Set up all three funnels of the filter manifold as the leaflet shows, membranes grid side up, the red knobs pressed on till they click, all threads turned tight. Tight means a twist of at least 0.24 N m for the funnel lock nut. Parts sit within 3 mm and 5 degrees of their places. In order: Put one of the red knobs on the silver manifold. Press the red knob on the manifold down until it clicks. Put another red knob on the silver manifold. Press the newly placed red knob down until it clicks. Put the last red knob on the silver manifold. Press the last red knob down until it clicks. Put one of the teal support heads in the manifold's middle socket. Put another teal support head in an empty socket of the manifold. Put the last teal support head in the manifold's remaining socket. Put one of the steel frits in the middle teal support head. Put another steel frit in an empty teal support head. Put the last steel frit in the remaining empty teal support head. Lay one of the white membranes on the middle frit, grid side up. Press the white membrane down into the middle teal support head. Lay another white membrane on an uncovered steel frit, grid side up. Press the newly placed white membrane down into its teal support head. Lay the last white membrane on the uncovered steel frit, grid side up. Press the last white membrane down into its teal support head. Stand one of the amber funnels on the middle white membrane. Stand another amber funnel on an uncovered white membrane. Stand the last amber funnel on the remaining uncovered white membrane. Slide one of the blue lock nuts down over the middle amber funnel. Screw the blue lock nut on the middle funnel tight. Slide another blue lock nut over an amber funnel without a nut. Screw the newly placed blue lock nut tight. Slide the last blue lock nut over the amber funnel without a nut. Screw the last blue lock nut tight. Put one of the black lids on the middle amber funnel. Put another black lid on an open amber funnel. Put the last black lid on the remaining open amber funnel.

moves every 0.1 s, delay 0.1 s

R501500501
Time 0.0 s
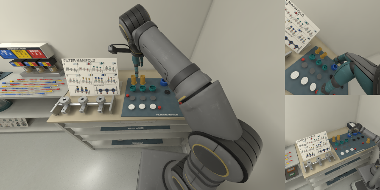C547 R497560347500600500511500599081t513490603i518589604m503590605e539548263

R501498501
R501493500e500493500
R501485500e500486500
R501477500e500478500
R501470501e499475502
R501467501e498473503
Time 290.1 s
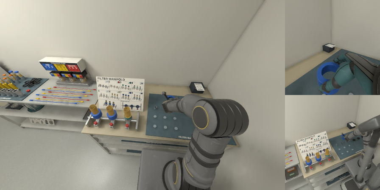C547 R552640370484571569597499523067t513500605i518579606m503579605e545551277

R436482482499494501500i499492500m501494500
R437482482500494501500
R437482482500494501500
R437481482500494500500
R437482481500494500500
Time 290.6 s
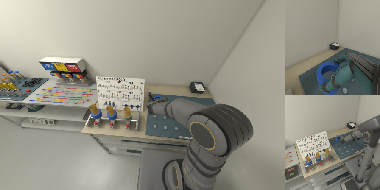C547 R526633363478571567595500531066t513500605i518578605m504579605e541549270

R437481480500494500500
R437482480500493500500
R437482480499493500500
R437483480499493500500
R437484481500494501500
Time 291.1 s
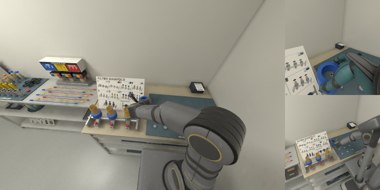C547 R497625353472571564592499540066t513500605i518578605m504579605e537549270

R438489481500494501500
R442495482500495501500
R455505486500496500500e485511524
R471512491500497500500e488511522
R486512496
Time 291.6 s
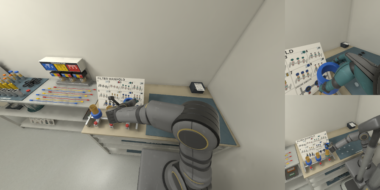C547 R476623347468571562589500546066t513500605i518578605m504579605e531553278

hold
hold
hold
hold
hold
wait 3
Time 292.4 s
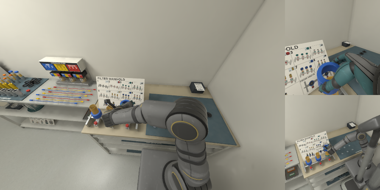C547 R474626346467571562588500547066t513500605i518578605m504579605e530554280

hold
Rt502513500
R502499500
hold
hold
R502500501
Rt500512501
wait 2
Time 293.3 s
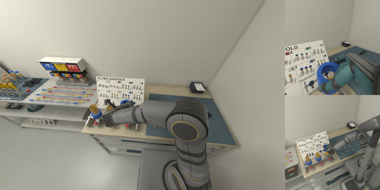C547 R474626346467571562588500547066t514500605i518578605m504579605e530554279

R501509500498500498500
R501519499495500497500
R501532499495500497500
R502538500t499513501m500495500
R502537500499500499500
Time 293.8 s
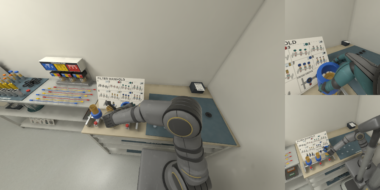C547 R474634346470575559588499547066t513500605i518578605m504579605e528557284

R502533500
R501534500
R501537500
R501536500
R501530500
